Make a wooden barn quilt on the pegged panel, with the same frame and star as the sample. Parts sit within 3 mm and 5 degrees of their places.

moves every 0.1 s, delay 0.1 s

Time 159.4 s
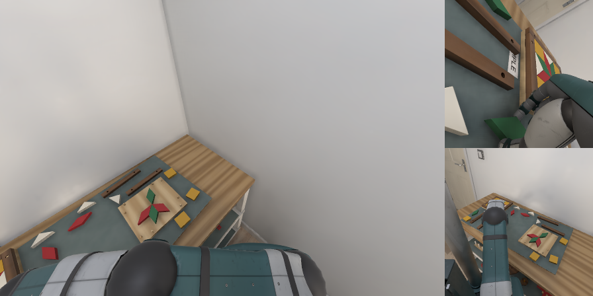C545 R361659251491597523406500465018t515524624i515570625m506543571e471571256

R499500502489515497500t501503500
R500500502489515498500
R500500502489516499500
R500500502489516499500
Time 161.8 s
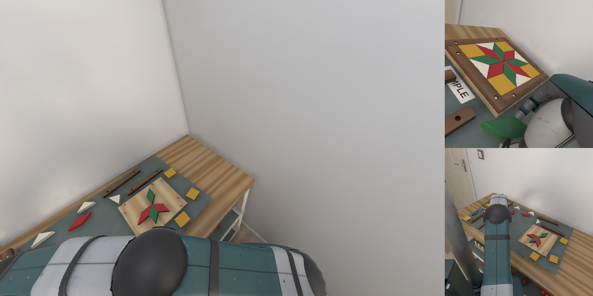C545 R361646252494597478404500529018t516524625i515570625m506543568e476564258

B487500480
R501500500 B479500471
R501500500 B472501464
B466501456
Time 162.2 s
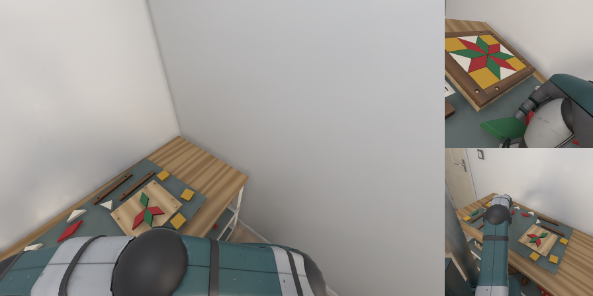C545 R361646252494597478404500529018t516524625i515570625m506543568e475564259

B461501449
R500500500 B457501441
R500500501 B453502432
B450502426
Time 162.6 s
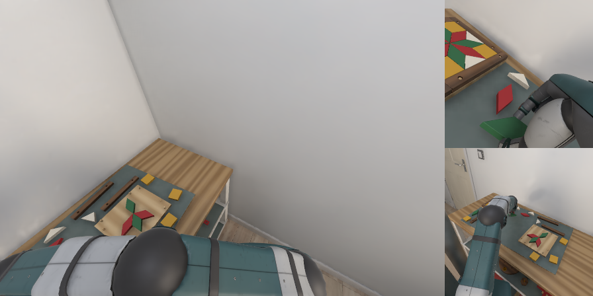C545 R361646252494597478404500529018t516524625i515570625m506543568e475564259

B448502423
R500500500 B447503421
B448503419
B450503421
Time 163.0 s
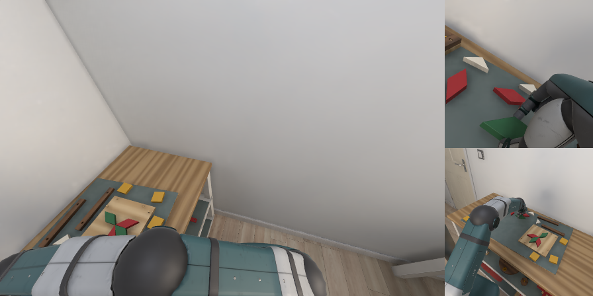C545 R361646252494597478404500529018t516524625i515570625m506543568e475564259

B453502426
B456502430
B459502435
B465501443
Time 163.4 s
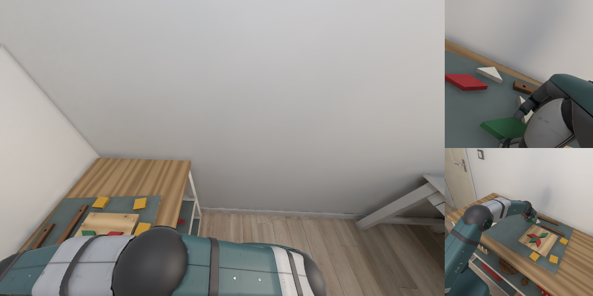C545 R361646252494597478404500529018t516524625i515570625m506543568e475564259

R500500500 B471501454
B477501463
R500499500 B484500473
R500499499 B492500486
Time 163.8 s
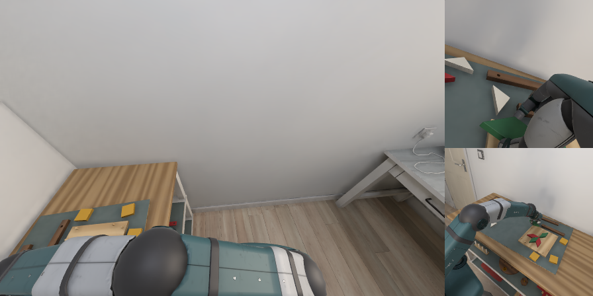C545 R361646252494597478404500529018t516524625i515570625m506543568e476564259

R500500499 B495500495
B491500499
B480500504
B469500509
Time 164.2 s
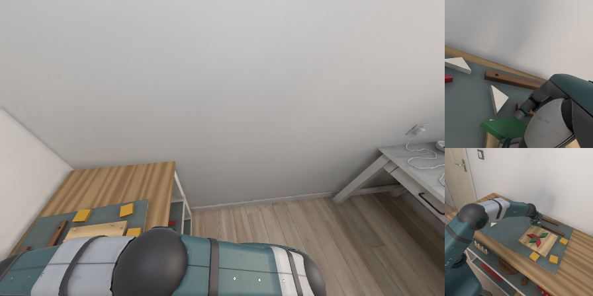C545 R361646251494597478404500529018t516524625i515570625m506543568e476564258

B458499513
B449499516
B442499517
B436499518
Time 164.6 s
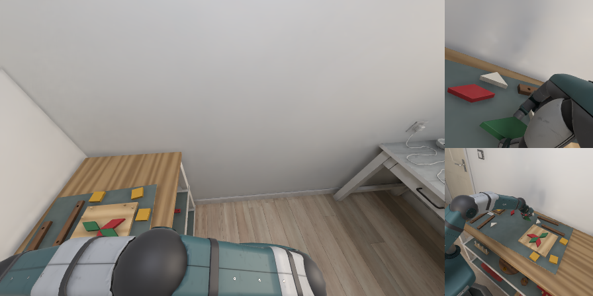C545 R361646251494597478404500529018t516524625i515570625m506543568e476564261

B432498520
R500499499 B429498521
B429498520
R501499501 B431499518
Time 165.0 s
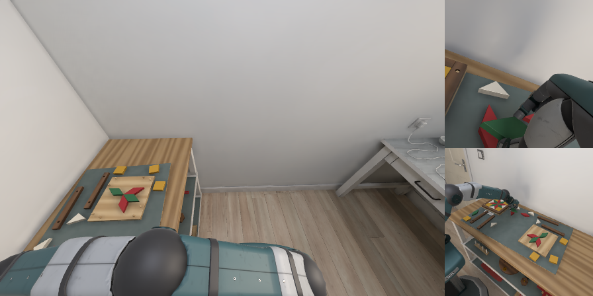C545 R361646251494597478404500529018t516524625i515570625m506543568e476564259

B434499517
B439499517
R500500499 B446499516
B454499513
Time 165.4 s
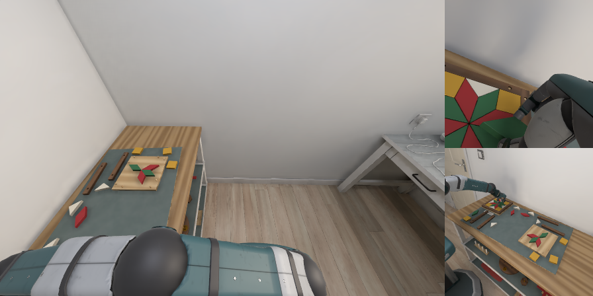C545 R361646252494597478404500529018t516524625i515570625m506543568e476564262

B463499510
B473499507
B484500503
hold
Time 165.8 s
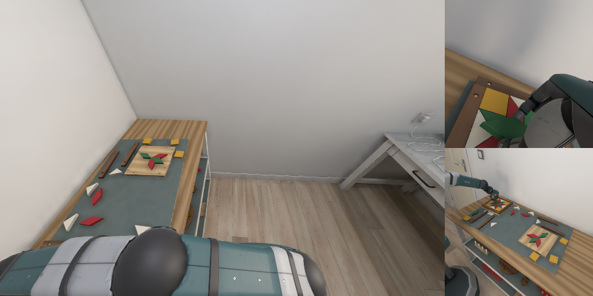C545 R361646252494597478404500529018t516524625i515570625m506543568e476564260

hold
hold
hold
hold
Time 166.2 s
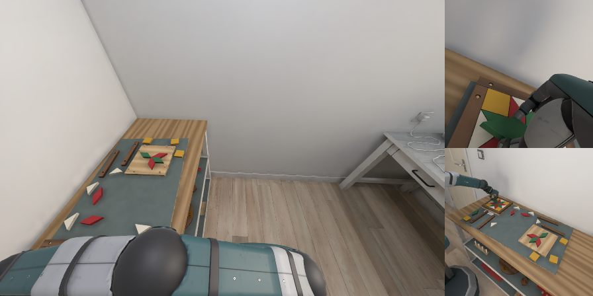C545 R361646252494597478404500529018t516524625i515570625m506543568e476564258

hold
R498500522501503500500
R496500545501505500500
R496500562501507499500
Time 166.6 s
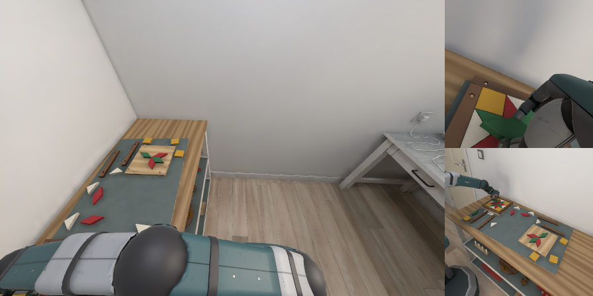C545 R360646260493598479405500532018t516524625i515570625m506543568e475565262

R498499566502508499500
R501499569502508500500
R503499571502508500500
R506500571502508499500
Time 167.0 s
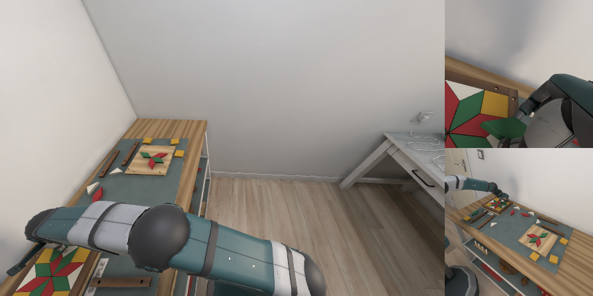C545 R360646284492598482409500542018t516524625i515570625m506543568e474567269

R508500571502508499500
R511500570502508500500
R514499570502509500500
R517500569501508499500
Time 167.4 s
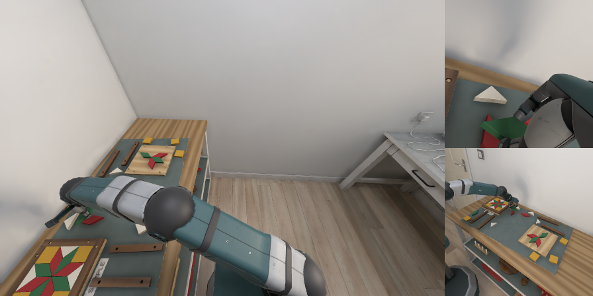C545 R363646313491598485415500552018t516524625i515570625m506543568e475570280

R519499569501508499500
R522499568502508499500
R524499567502508499500
R527500565502508499500
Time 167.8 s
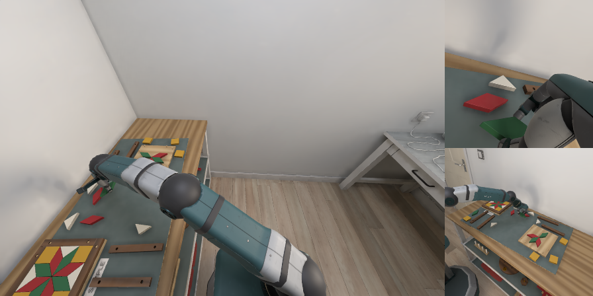C545 R372646344491599489422500563018t516524625i515570625m506543568e478575294

R529501565502508499500
R532500564502508499500
R533501562501508499500
R531508554501507499500
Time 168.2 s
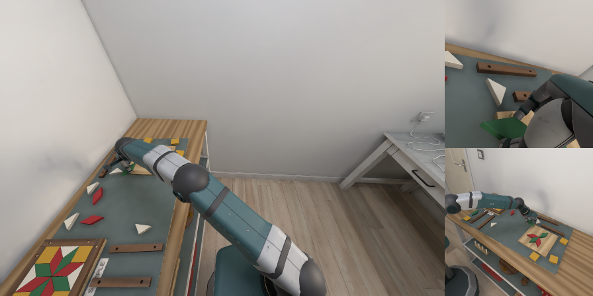C545 R384646370491599491430500571018t516524625i515570625m506543568e482580305

R526515543501505499500
R516512525501503500500
R507505510
hold
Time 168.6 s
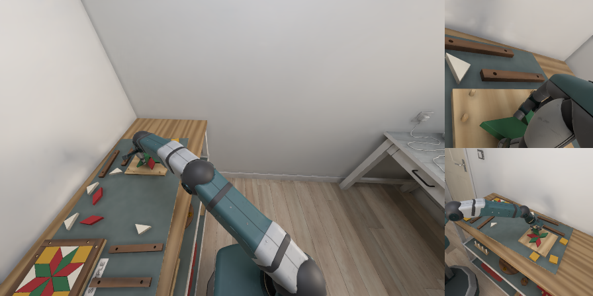C545 R391651381491599493434500575018t516524625i515570625m506543568e484584310

hold
hold
hold
R500507500
R500514500
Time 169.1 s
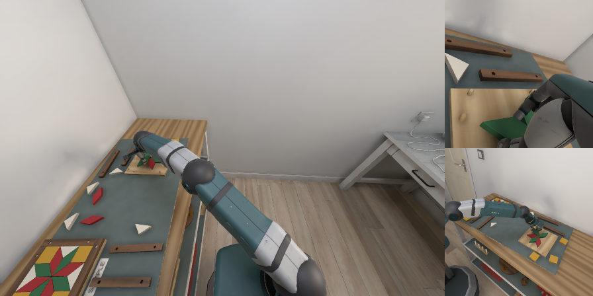C545 R391650382491599493434499575018t516524625i515570625m506543568e484584310

R501514500500500500500
R502508500
R502503500
R502502500
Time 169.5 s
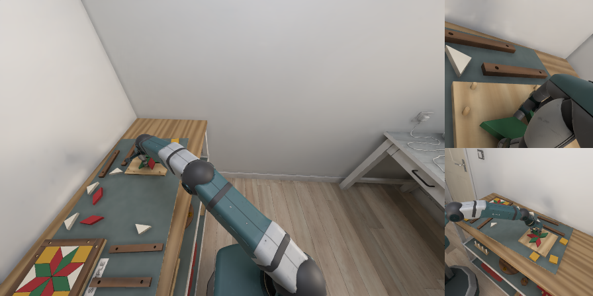C545 R391655382491599493434499575018t516524625i515570625m506543568e484585310

R501501500
hold
hold
hold
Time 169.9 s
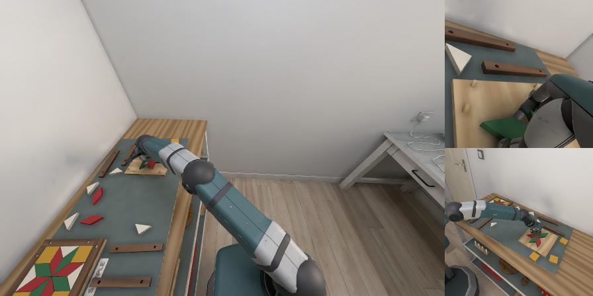C545 R391656382491599493434499575018t516524625i515570625m506543568e484585310

Rt500502500i500498500
Rt501500500i500499500
Rt500498500i500502500
Rt500496500i500504500
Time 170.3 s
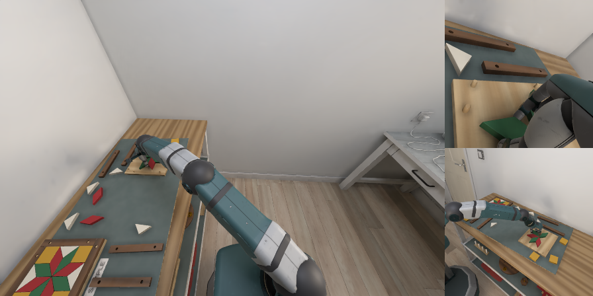C545 R391656382491599493434499575020t516522625i515571626m506543568e484585310

Rt499491500i500509500m500500502
Rt500493500i500507500m500500504
Rt500496500i500504500m500500504
Rm500500503
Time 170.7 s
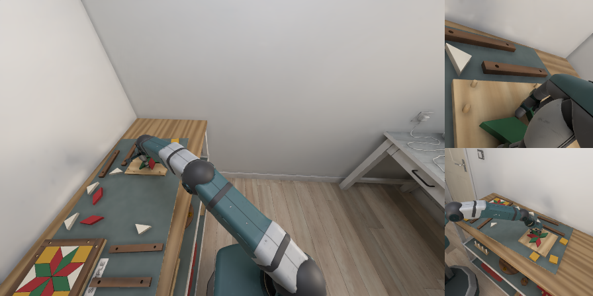C545 R391656382491599493434499575030t515515625i515578626m506543571e484585310

Rm500500502
hold
R500495500
R500488500
R496481493499500501500
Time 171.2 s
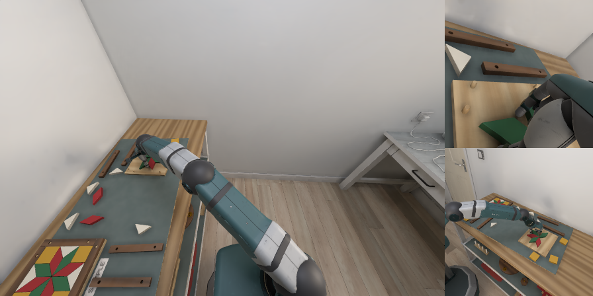C545 R391654382491599493434499575031t515515625i515578626m506543574e484584310

R488477480498501502500m500500501
R479480465497501504500
R473489453495501506500
R471496447494502506500
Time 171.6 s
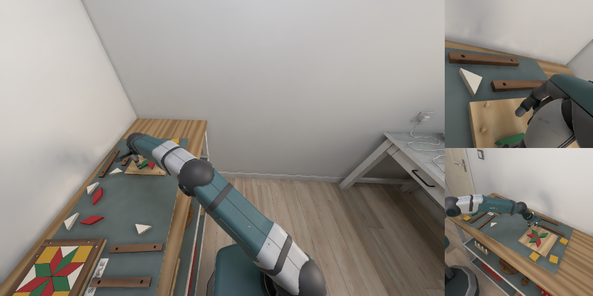C545 R385647372487599490435499576031t515515625i515578626m506543574e483579306

R471499443494502507500
R473500441494502507500
R475501440494501507500
R477501440493502508500
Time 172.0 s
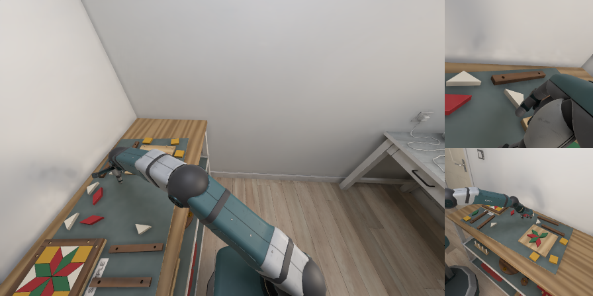C545 R374646348477596482437500577031t515515625i515578626m506543574e481573297

R479501439493502509500
R481501438493502509500
R484503437493501509500
R488513445493501509500
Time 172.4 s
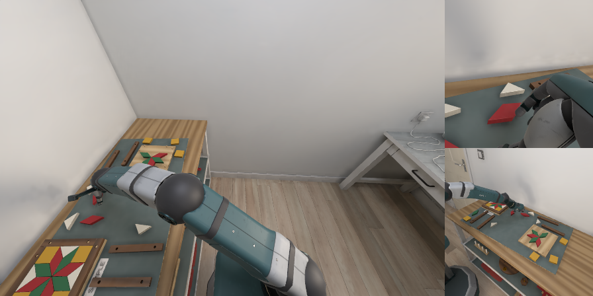C545 R365647323465590474439500579031t515515625i515578626m506543574e479567287

R491526457494501507500
R495528473496501505500
R498516487
R500503496
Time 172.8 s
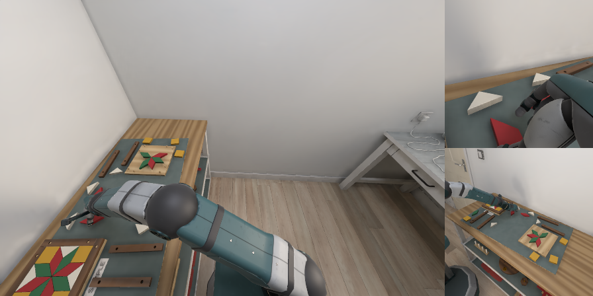C545 R362655307457584468440499580031t515515625i515578626m506543574e477568280

hold
hold
R499507500t500506500i500494500
R500513500
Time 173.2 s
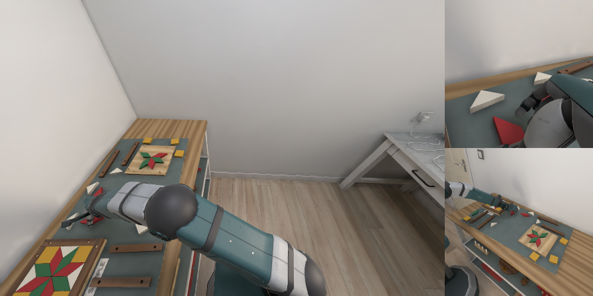C545 R361656307457584468440499580029t516516625i515577626m506543574e476568280

R500511500i500494500
R500504500t500506500i500494500
Ri500494500
Rt500506500i500494500
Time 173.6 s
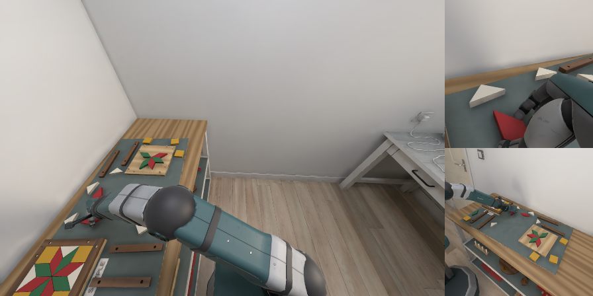C545 R361659307457584468440499580020t516522625i515571626m506543574e475570280

Rt500503499i500497499
R500500500500500499500t500505499i501495499m500500498
R500500500502497496500m500500497
R499499500505494494500i500495499m500500497
R498499499507491492500m500500497
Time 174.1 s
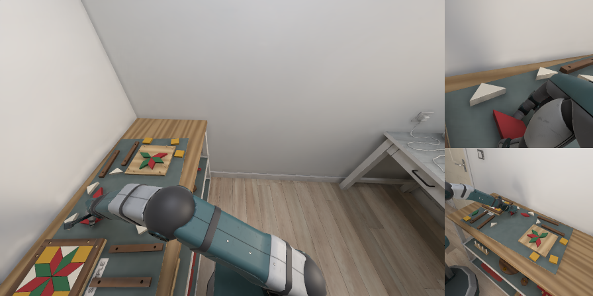C545 R362659307461586468438500578018t516523625i516569626m506543572e475570280

R498499499508489491500
R498499499508488491500m500500497
R498499499508488492500
R498500499508488493500
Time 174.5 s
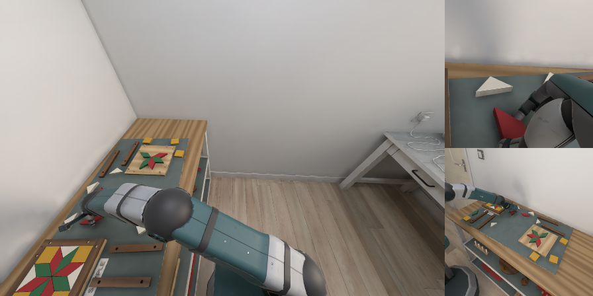C545 R361659307476593474426500568018t516523625i515569626m506543569e474572281

R499500499508488494500
R499499499508488494500
R499497499507490495500
R499486499504494498500
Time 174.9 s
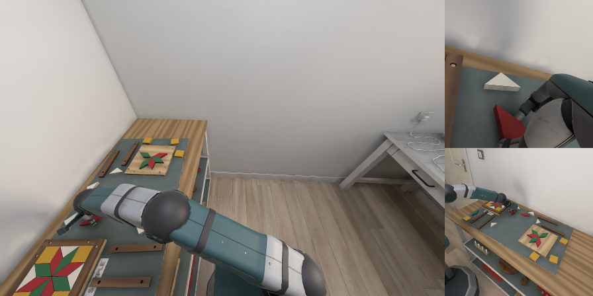C545 R361659307490598483415500553018t516523625i515569626m506543568e472576280

R500475500
R500474500
R500483500500500500500
R500486500
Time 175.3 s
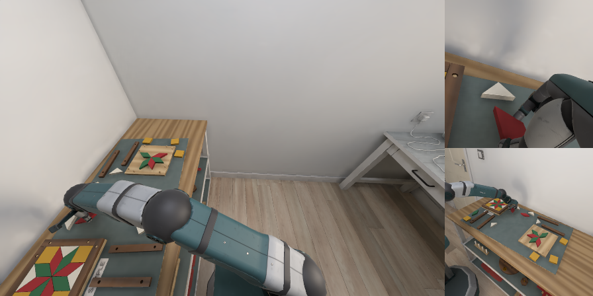C545 R361650307490598484414500551018t516523625i515569626m506543568e473572280

R500485500
R501488500
hold
R500500500
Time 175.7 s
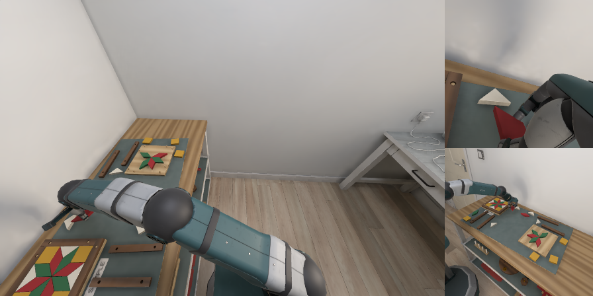C545 R361646307490598484414500551018t516523625i515569626m506543568e474571280

hold
B501500500
B507500500
B518500500
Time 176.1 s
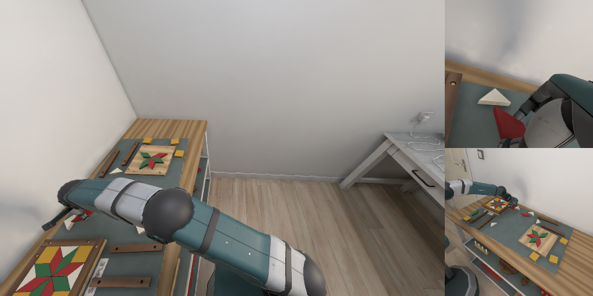C545 R361646307490598484414500551018t516523625i515569626m506543568e474571280

B532500500
B545500500
B555500500
B561500500
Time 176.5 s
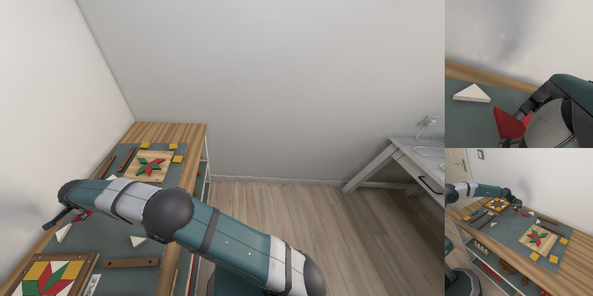C545 R361646307490598484414500551018t516523625i515569626m506543568e474571277

B565500500
Rt499504499i501496499 B566500500
B564500501
B559500501
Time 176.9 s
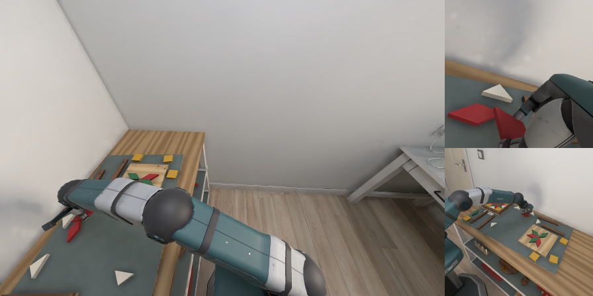C545 R361646307490598484414500551018t515523625i515569625m506543568e474571276

B551500501
B540500500
B527500500
B513500500
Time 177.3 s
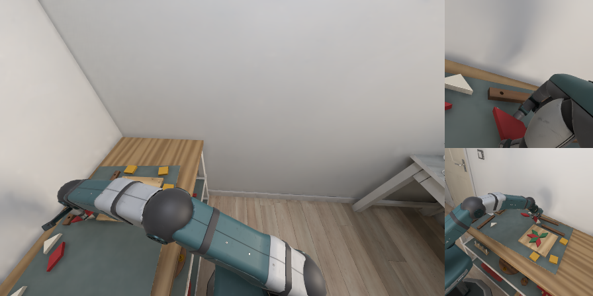C545 R361646307490598484414500551018t515523625i515569625m506543568e474571277

B505500505
B504500515
B508500528
R500500500 B513500541
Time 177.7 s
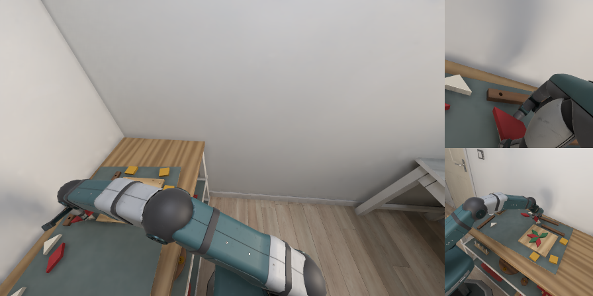C545 R361646307490598484414500551018t514523625i515569625m506543568e475571280

B517501553
R500500499t501505499 B520501563
R500500499 B522501570
B524501575
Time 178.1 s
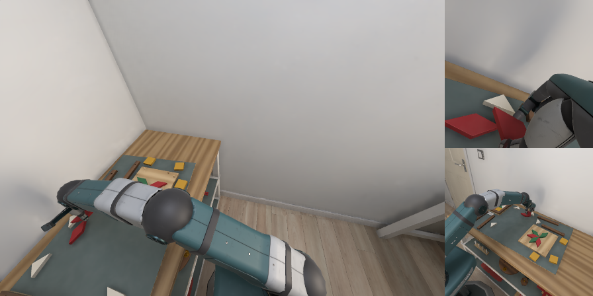C545 R361646307490598484414500551018t515523625i515569625m506543568e474571279

B525502580
B525502581
R500499499 B525502578
B524502573
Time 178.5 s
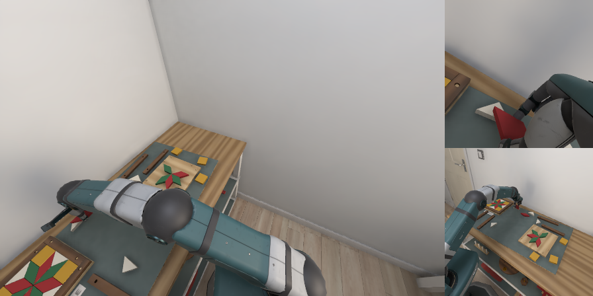C545 R361646306490598484414500551018t515523624i515569625m506543568e475571280

B522501568
R500500500 B519501560
B516501551
B512501540
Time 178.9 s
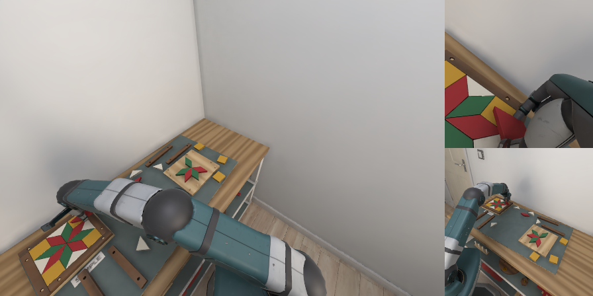C545 R361646306490598484414500551018t515523624i515569625m506543568e474571279

R500500501 B508501527
B504500513
R501500501
R501499501
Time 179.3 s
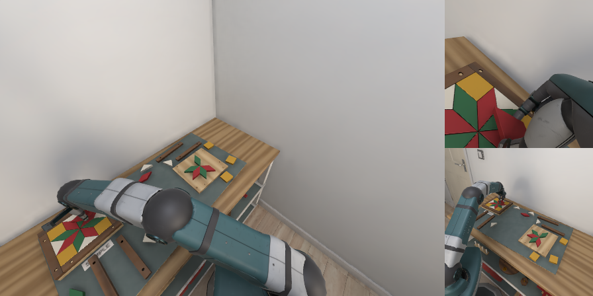C545 R361646307490598484414500551018t515523624i515569625m506543568e474571279

hold
hold
R513500519499504500500
R526500538498509500500
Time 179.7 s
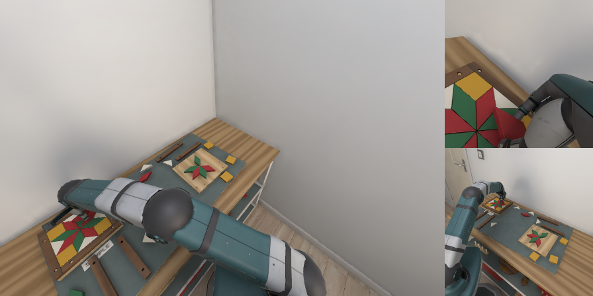C545 R361646307490598484414500551018t515523624i515569625m506543568e474571280

R537499551497512499500
R541499554497513499500
R545500554497514499500t502504499
R548500554497515500500
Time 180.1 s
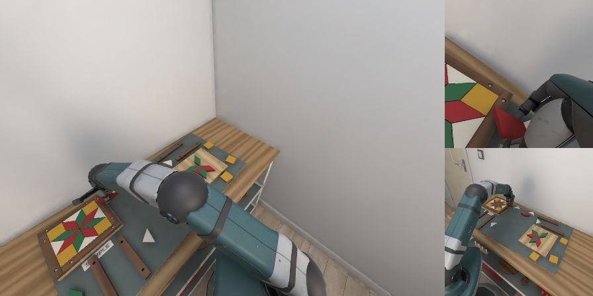C545 R378646331487597482426503568018t515523624i515569625m506543568e483563288

R550500552497515500500
R552500550497515500500
R555500548497515499500
R556499546497515499500
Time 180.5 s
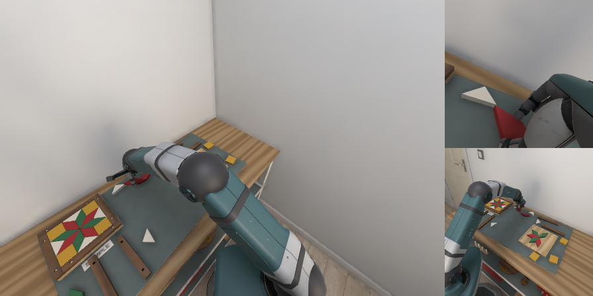C545 R396646348483597481441506580018t517523624i515569625m506543568e491558293

R558500543497515500500
R561500540497516500500
R563500537497516500500
R564499535497516500500
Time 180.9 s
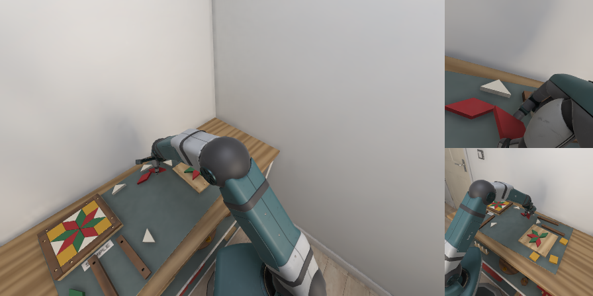C545 R423646367478595480462510592018t517523624i515569625m506543568e504551298

R565500532497516500500
R565501529497516500500t499504499
R562505524497515501500
R553508518498513501500
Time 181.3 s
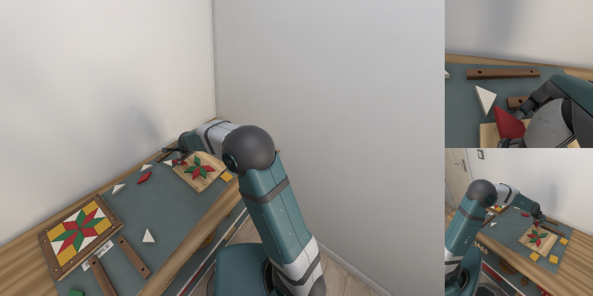C545 R448647379472594482484514598018t516523624i515569625m506543568e514546301

R533509510498508500500
R514506505
hold
R501501501
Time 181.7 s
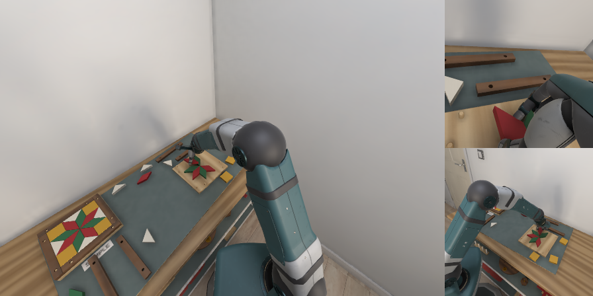C545 R456649381470594482491516598018t516523624i515569625m506543568e517546302

hold
hold
hold
R500505500501500500500
R500509500501501501500
